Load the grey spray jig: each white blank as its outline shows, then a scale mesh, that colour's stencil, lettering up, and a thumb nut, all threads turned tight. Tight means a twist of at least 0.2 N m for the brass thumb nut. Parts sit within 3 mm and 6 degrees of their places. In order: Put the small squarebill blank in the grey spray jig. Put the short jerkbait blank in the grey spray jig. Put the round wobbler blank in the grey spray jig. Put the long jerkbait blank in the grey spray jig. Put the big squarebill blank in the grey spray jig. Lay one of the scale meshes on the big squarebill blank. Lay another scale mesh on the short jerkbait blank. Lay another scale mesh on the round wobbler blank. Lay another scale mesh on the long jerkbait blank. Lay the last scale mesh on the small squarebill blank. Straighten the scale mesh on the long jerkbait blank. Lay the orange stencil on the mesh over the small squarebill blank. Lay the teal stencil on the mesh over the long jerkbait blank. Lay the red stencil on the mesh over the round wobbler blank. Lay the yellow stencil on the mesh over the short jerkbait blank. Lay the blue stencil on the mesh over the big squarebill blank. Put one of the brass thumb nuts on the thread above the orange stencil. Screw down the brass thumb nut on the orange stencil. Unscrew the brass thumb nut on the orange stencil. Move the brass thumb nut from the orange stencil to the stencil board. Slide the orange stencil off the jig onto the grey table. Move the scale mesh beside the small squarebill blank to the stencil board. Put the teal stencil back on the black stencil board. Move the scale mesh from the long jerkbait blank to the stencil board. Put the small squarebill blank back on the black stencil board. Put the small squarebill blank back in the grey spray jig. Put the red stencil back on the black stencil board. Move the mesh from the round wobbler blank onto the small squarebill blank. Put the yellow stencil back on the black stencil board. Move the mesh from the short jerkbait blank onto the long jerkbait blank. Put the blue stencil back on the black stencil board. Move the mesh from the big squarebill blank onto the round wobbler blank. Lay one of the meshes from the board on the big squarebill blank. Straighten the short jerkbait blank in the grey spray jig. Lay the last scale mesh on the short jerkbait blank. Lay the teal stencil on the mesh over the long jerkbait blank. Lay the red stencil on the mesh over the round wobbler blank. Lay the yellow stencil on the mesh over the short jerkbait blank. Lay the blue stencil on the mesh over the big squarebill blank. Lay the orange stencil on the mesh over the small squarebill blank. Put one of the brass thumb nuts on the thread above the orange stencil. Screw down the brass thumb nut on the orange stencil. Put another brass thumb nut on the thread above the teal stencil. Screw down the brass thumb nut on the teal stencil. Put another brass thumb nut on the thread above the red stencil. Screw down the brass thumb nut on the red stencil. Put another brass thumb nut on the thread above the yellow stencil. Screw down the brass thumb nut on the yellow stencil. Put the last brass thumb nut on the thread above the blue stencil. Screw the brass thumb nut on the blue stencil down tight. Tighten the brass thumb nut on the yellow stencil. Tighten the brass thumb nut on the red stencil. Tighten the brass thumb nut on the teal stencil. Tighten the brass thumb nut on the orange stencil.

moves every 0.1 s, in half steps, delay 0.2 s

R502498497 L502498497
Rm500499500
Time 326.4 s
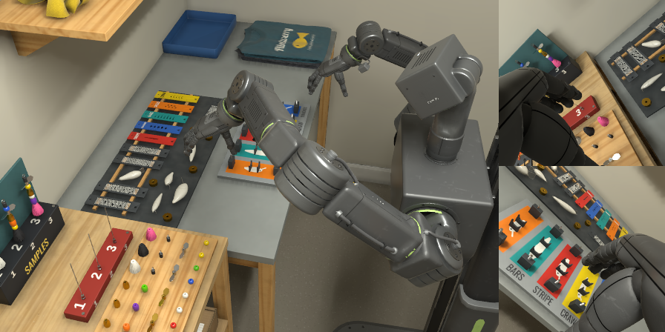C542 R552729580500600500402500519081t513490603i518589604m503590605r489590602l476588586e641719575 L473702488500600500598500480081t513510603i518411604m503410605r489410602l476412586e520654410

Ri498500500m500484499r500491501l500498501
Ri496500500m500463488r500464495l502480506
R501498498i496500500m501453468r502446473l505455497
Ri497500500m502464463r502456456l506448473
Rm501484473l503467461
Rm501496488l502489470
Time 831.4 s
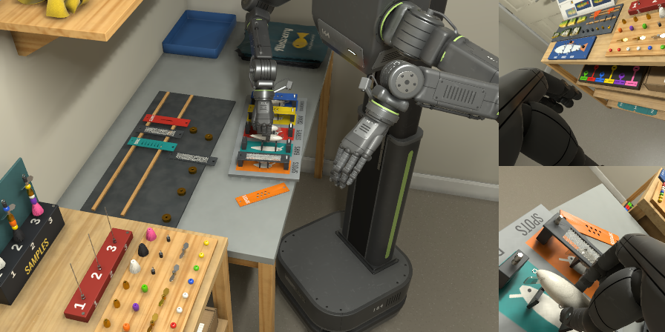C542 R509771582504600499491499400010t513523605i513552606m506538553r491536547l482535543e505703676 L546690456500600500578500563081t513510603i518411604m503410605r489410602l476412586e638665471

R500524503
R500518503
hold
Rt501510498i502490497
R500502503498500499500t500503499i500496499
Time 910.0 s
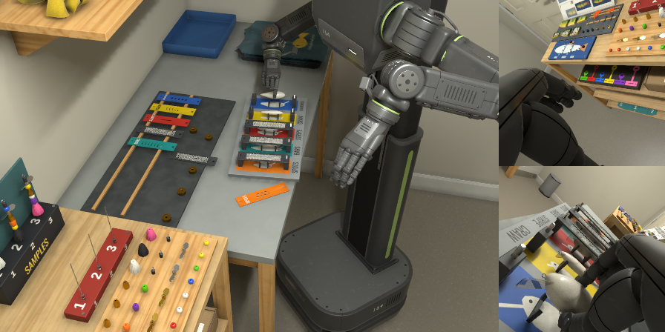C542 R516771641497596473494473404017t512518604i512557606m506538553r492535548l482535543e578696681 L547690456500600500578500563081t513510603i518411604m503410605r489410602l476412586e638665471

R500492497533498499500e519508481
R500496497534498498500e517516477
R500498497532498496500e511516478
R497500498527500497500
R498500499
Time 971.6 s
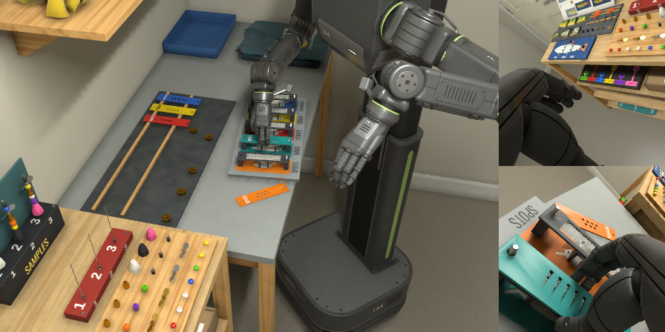C542 R507773582502600498486498401036t513513605i520562606m506562606r492535547l482536543e543720670 L547690456500600500578500563081t513510603i518411604m503410605r489410602l476412586e638665471

Rt500495500i500506500m500507500r500500501l500499501
Ri500507500r500498502l500500502
Rt500497500i500505500r500499505l500499503
Rl501498505
R499492502r500500503
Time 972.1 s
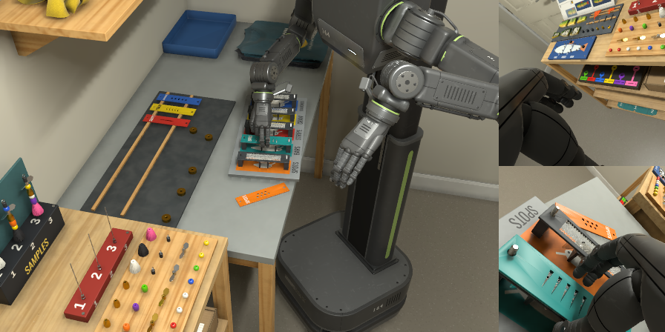C542 R507773582502600498486498401049t513509605i520570606m506570606r492534549l481535545e543720670 L547690456500600500578500563081t513510603i518411604m503410605r489410602l476412586e638665471

R499478502r500500502l500500502
R491464506t500501500r500500502l500500501
R478454513500502500500l500500501
R448456527r500500502
R414466543500504500500l500500501e444478526
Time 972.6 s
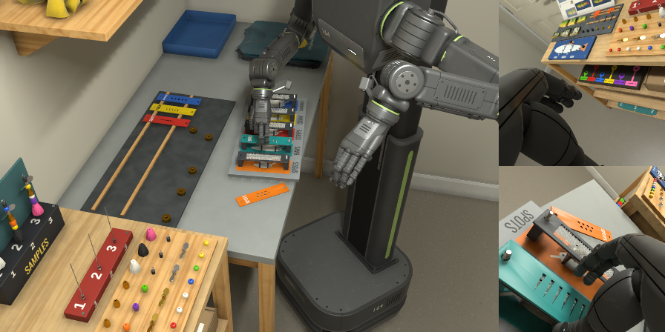C542 R506768582502600498486498401049t513509605i520570606m506570606r492534554l482533549e541720671 L547690456500600500578500563081t513510603i518411604m503410605r489410602l476412586e638665471

R384480556e431472526
R367490566500504500500
R359496570499506502500
R356498571500506503500
R357498569500508503500
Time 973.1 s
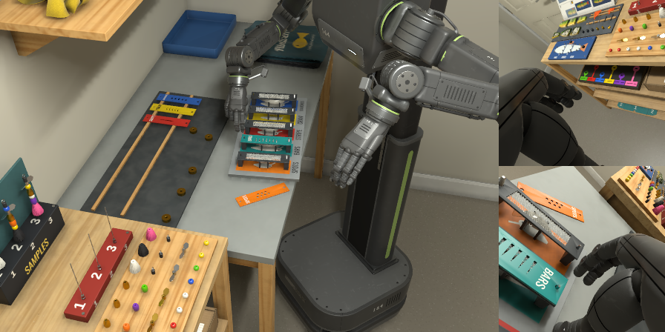C542 R482763594502600498483498401049t513509605i520570606m506570606r492534555l482533550e527714676 L546690456500600500578500563081t513510603i518411604m503410605r489410602l476412586e638665471

R357498569500508503500e437486491
R359498570e439492482
R359498570500506503500
R361502571500506503500
R362508570500506503500
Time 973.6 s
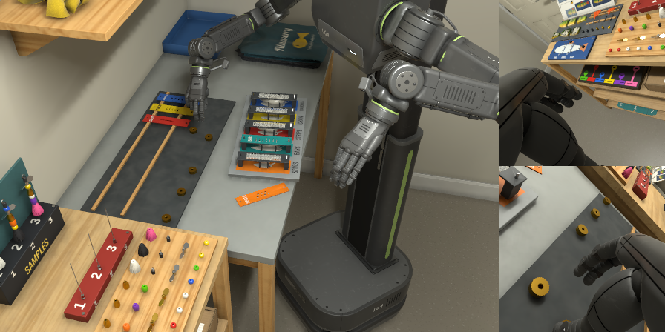C542 R451763608501600498479498402049t513509605i520570606m506570606r492534555l482533550e513710674 L546690456500600500578500563081t513510603i518411604m503410605r489410602l476412586e638665471

R378522562
R402538549502504501500
R435548531
R467548515
R491538506
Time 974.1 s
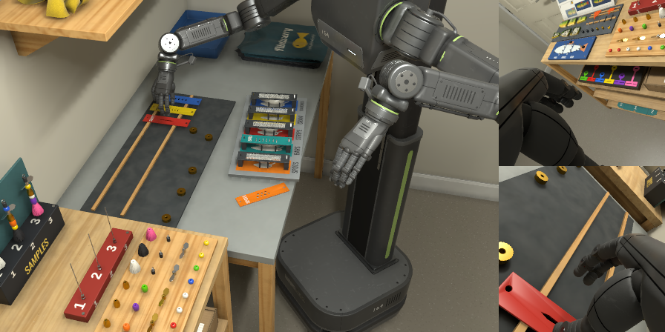C542 R426769620501600497475497403049t513509605i520570606m506570606r492534555l482533550e498710662 L546690456500600500578500563081t513510603i518411604m503410605r489410602l476412586e638665471

hold
R502508501
hold
hold
hold
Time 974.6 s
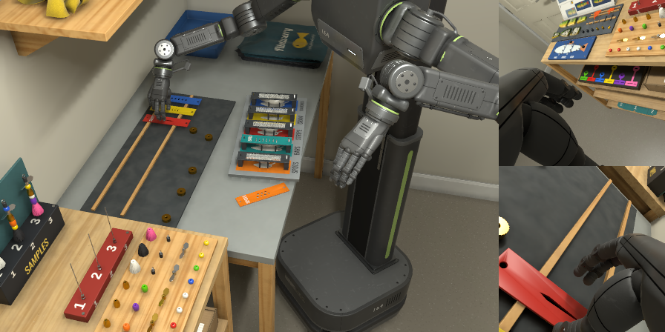C542 R424774621500600498475498403049t513509605i520570606m506570606r492534555l482533550e497711659 L546690456500600500578500563081t513510603i518411604m503410605r489410602l476412586e638665471

hold
hold
R504498501
hold
R504498501
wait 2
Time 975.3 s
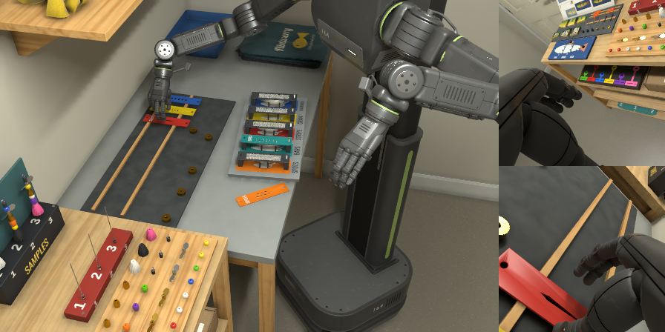C542 R425774621500600498475498403049t513509605i520570606m506570606r492534555l482533550e497711659 L546690456500600500578500563081t513510603i518411604m503410605r489410602l476412586e638665471

hold
R500508500499500502500
R500516500
R501524498
R501528498
R502526501
R502522501
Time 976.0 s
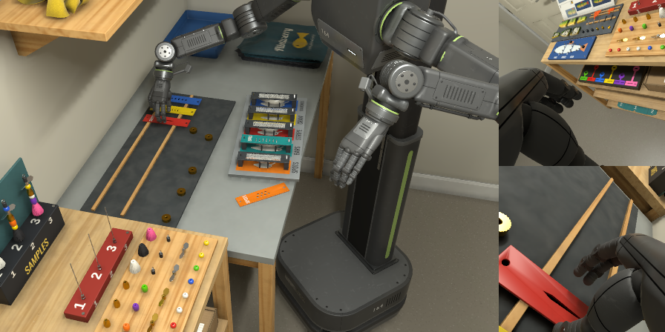C542 R424777620500600498475498403049t513509605i520570606m506570606r492534555l482533550e497712657 L546690456500600500578500563081t513510603i518411604m503410605r489410602l476412586e638665471

R502516501
R502510501t500502500i500498500m500496500
Rt500505500i499496500m500494500
Ri500496500
Rt500504500i500495500m500494500
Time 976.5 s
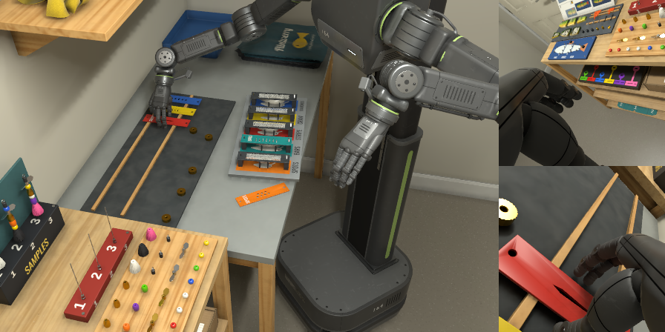C542 R424781620500600498475498403047t513510605i520569606m506568606r492534555l482533550e496713655 L546690456500600500578500563081t513510603i518411604m503410605r489410602l476412586e638665471

Rt500504500i500495500m500494500
R502500501498500499500t500504500i500494500m500494500
Rt500499500i500494500m500499499
Ri500494500
Rt500505499i499498499m500496498
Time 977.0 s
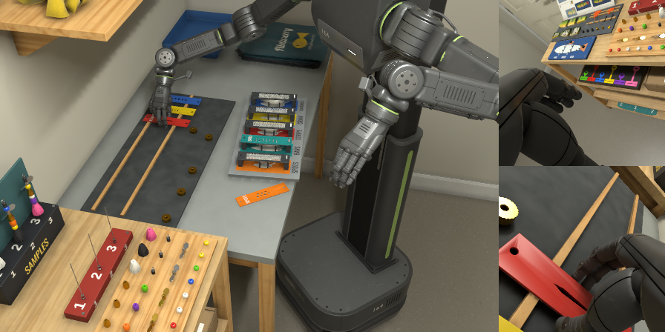C542 R424781620500600497475498403036t513514605i520562606m506561606r492534555l482533550e496713655 L546690456500600500578500563081t513510603i518411604m503410605r489410602l476412586e638665471

R502498501t500512499i499497499m500493499r500500498l501500499
Rt501516497i499496498m499492498l501500498
R502490501i500495499r500500497
R502478501i500494499l500500498
R508458499m500492498r500500498l500500498
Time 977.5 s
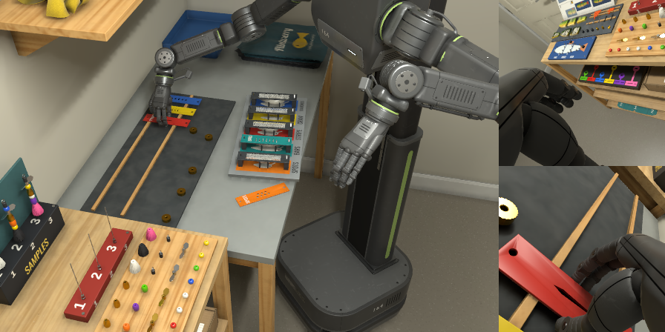C542 R424781620500600497475497403034t513514605i520561605m505560606r492534553l482533548e496713655 L546690456500600500578500563081t513510603i518411604m503410605r489410602l476412586e638665471

R522436497t500513498r500500498
R553426489500498500500
R589428481r500500498l500500498
R622442473500496500500
R641458467498494499500
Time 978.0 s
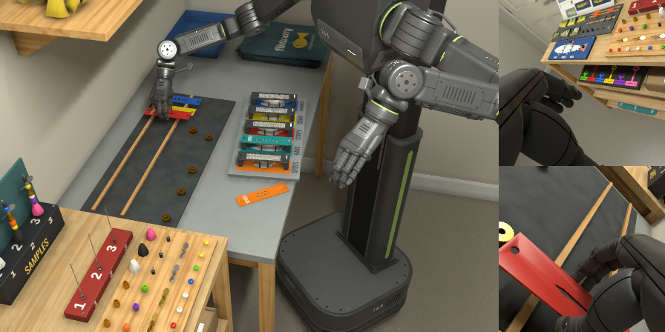C542 R429770619500600498476498403034t513514604i520560605m505560606r492533551l482533546e503711666 L546690456500600500578500563081t513510603i518411604m503410605r489410602l476412586e638665471

R650474464498492499500r500501498l500501498
R653486464500492497500
R656494463500492497500
R656496463
R656498466498494499500r500501499l500501500e591492527
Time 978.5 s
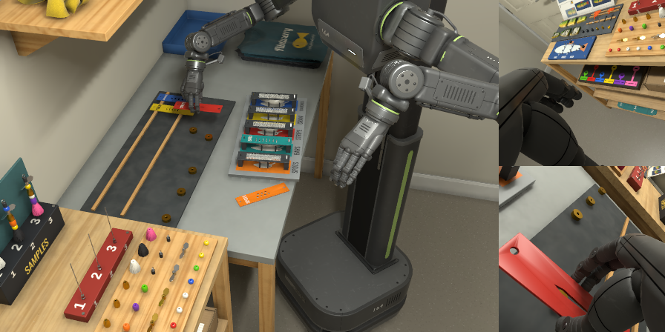C542 R459763612500600499480499402034t513514604i520560605m505560606r492534548l482534543e521706681 L546690456500600500578500563081t513510603i518411604m503410605r489410602l476412586e638665471

R656498466498494499500
R654498466498494499500
R649500466498494499500
R630502469
R602508476498496499500
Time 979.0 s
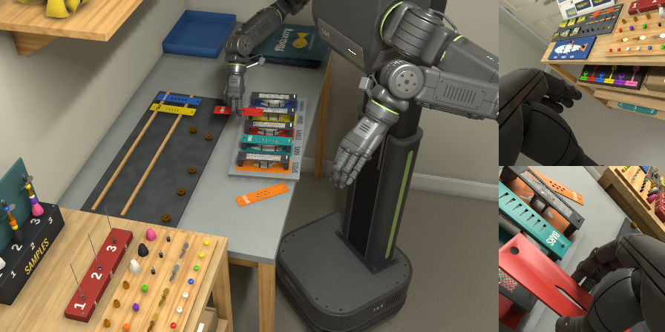C542 R492763605500600498484498401034t513514604i520560605m505560606r492535547l482535543e541705686 L546690456500600500578500563081t513510603i518411604m503410605r489410602l476412586e638665471

R568518485e553506489
R538526493
R514524498
R504516501
hold
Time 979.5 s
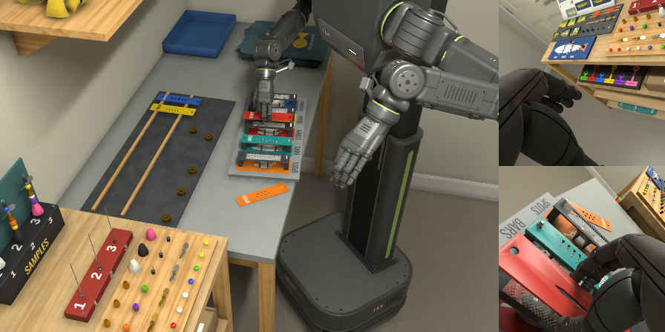C542 R510766601500600498486498401034t513514604i520560605m505560606r492535547l482535543e552706684 L547690456500600500578500563081t513510603i518411604m503410605r489410602l476412586e638665471

hold
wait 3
R499500502
R496500502
hold
hold
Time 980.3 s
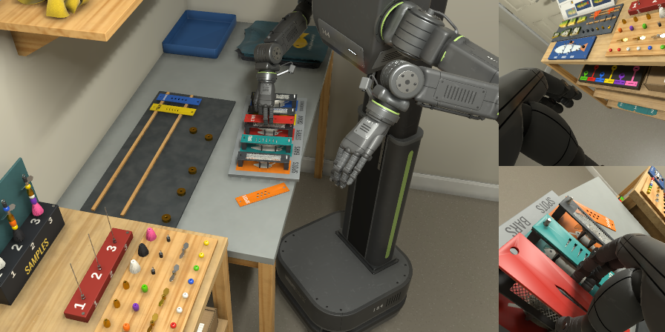C542 R510767601500600498486498401034t513514604i520560605m505560606r492535547l482535543e551706684 L547690456500600500578500563081t513510603i518411604m503410605r489410602l476412586e638665471

hold
hold
R503502502499496502500
R504506505500494503500
R504510505t501513498m500491497r499501500
R502510504
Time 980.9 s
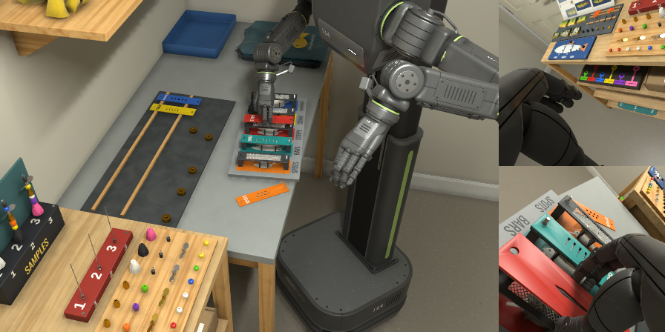C542 R510768601500600497487497401034t513514604i520560605m505560606r492535547l482535543e551706685 L547690456500600500578500563081t513510603i518411604m503410605r489410602l476412586e638665471

R502512501
R500512500
R500514500
R500514500
R500514503
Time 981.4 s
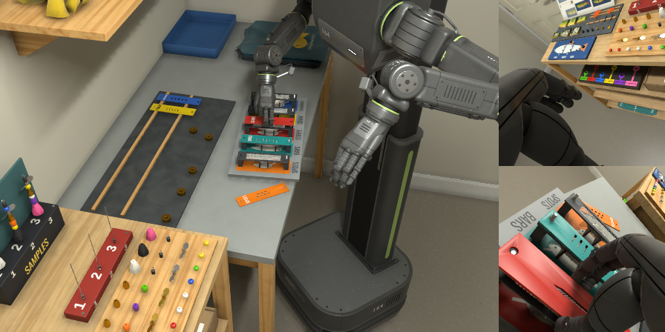C542 R510770601499600498489498401034t513514604i520560605m506560605r491536547l482535543e551707684 L547690456500600500578500563081t513510603i518411604m503410605r489410602l476412586e638665471

R500512503t501510499i499496500m500494498
R500508500498500499500t500503500i500499500m500498500
R500504500t500499500i500501500m500501500
Rt500499500
Rt500499500i500502500m500502500
